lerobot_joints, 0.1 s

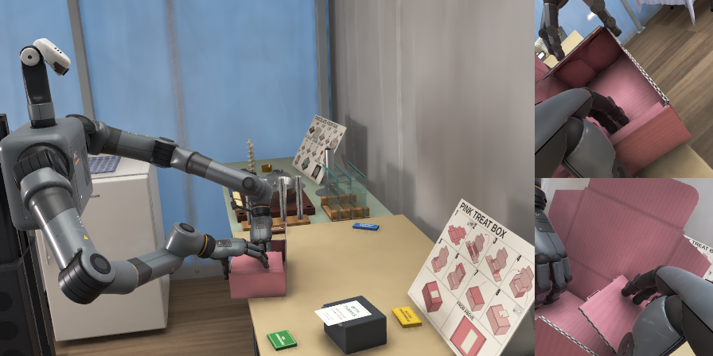R joints 22 51 -63 113 -20 -49 99, 542 -78 865, 36 26 -90, 93 -2 36, 96, tips 18 -12 122, 29 104 124, 6 106 125, -18 105 121. L joints 59 37 -68 66 105 -60 -72, 604 103 801, 3 6 -100, 14 99 6, 71, tips 17 -4 124, 28 -90 125, 6 -92 124, -16 -90 121. Torso joints 682. Base. Camera 431 -1598 1562, 12 95 -28, 99 -14 -6
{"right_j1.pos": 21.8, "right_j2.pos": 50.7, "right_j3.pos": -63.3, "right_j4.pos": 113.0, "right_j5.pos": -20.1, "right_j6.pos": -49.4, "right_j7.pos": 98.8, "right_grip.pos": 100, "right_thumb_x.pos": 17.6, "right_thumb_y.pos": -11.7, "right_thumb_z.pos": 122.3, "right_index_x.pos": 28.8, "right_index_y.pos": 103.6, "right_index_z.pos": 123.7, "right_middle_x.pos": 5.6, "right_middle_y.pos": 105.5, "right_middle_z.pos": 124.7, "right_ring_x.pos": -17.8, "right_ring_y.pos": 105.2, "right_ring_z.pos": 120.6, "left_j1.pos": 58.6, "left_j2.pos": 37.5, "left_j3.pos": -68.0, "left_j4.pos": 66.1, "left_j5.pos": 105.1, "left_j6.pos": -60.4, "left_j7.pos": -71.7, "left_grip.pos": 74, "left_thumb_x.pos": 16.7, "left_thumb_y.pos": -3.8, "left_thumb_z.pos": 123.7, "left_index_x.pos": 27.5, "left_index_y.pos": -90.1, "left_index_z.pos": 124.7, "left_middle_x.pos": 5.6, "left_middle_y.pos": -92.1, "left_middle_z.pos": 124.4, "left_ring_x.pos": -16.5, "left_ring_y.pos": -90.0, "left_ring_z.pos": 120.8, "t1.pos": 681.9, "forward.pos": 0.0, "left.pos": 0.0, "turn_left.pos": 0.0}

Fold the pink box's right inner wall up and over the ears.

{"right_j1.pos": 22.8, "right_j2.pos": 49.9, "right_j3.pos": -64.2, "right_j4.pos": 112.2, "right_j5.pos": -19.7, "right_j6.pos": -50.9, "right_j7.pos": 97.2, "right_grip.pos": 86, "right_thumb_x.pos": 16.7, "right_thumb_y.pos": -8.9, "right_thumb_z.pos": 122.3, "right_index_x.pos": 27.8, "right_index_y.pos": 94.6, "right_index_z.pos": 125.7, "right_middle_x.pos": 5.6, "right_middle_y.pos": 105.6, "right_middle_z.pos": 125.0, "right_ring_x.pos": -18.1, "right_ring_y.pos": 105.3, "right_ring_z.pos": 120.6, "left_j1.pos": 58.8, "left_j2.pos": 36.2, "left_j3.pos": -69.3, "left_j4.pos": 64.1, "left_j5.pos": 104.1, "left_j6.pos": -61.0, "left_j7.pos": -71.7, "left_grip.pos": 73, "left_thumb_x.pos": 16.7, "left_thumb_y.pos": -4.7, "left_thumb_z.pos": 123.6, "left_index_x.pos": 27.5, "left_index_y.pos": -89.0, "left_index_z.pos": 125.6, "left_middle_x.pos": 5.6, "left_middle_y.pos": -91.1, "left_middle_z.pos": 126.4, "left_ring_x.pos": -16.4, "left_ring_y.pos": -90.9, "left_ring_z.pos": 120.9, "t1.pos": 681.1, "forward.pos": 0.0, "left.pos": 0.0, "turn_left.pos": 0.0}
